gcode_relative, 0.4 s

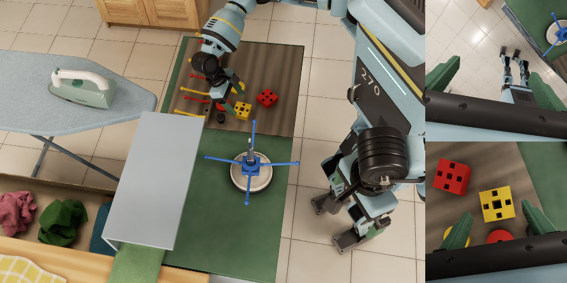R 410 -306 69, -36 32 -88, 67 74 0, 79. L 402 312 519, 0 0 -100, 0 -100 0, 110. Base. Camera 698 519 1323, -10 -49 -87, -93 37 -10

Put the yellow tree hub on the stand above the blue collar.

T1 G91 G1 X-0.3 Y1.3 Z-15.9
